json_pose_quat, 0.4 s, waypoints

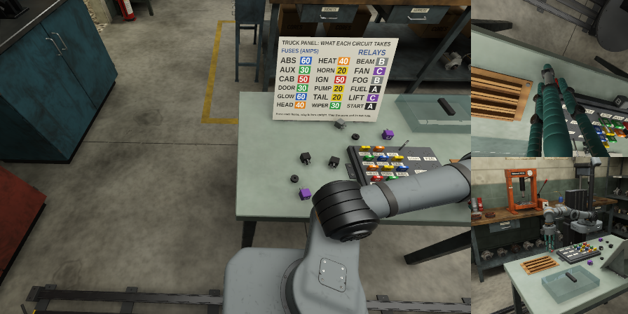R 308 -552 35, 2 0 -100, -89 46 -2, 35. Base. Head 2 54. Camera 14 171 648, 59 2 -81, 3 -100 0
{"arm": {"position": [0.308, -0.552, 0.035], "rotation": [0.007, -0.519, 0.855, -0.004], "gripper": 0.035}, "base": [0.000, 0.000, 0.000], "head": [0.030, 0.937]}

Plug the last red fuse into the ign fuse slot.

{"arm": {"position": [0.357, -0.529, 0.074], "rotation": [0.070, -0.708, 0.699, -0.071], "gripper": 0.032}, "head": [0.028, 0.936]}
